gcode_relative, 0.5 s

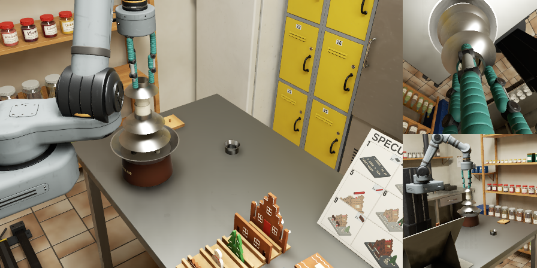R 437 197 1216, -1 -1 -100, 7 -100 1, 44. Base. Camera -31 -774 1748, 47 68 -56, 82 -57 1

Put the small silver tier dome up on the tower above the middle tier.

G91 G1 X-0.5 Y-0.2 Z-12.3 A0.0 B0.0 C0.0 S34.3
